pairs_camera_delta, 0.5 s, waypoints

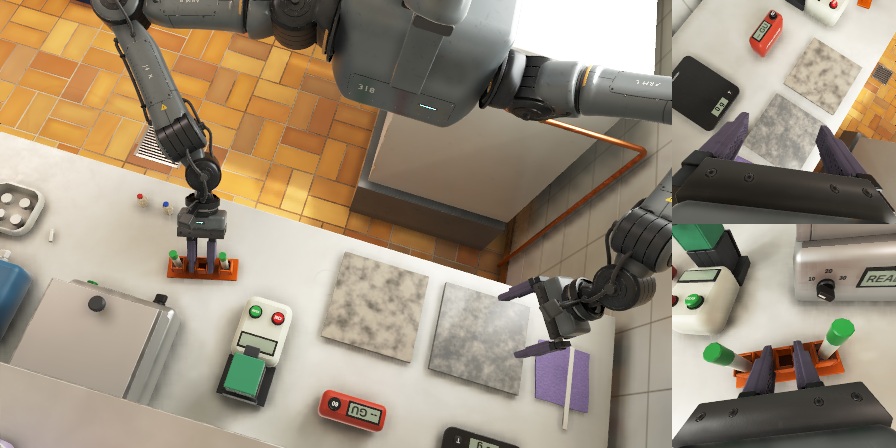R -288 89 1152, -10 94 34, -99 -7 -10, 28. L 324 181 967, -55 42 73, -15 -90 41, 94. Base. Camera 2036, 12 -37 -92

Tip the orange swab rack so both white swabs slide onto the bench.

R: position x=+11 y=-17 z=-28 rotation rx=+4.9 ry=+1.3 rz=+2.0 grip=-28 | L: position x=+0 y=+0 z=+0 | base forward=+0 left=+0 turn_left=+0.0
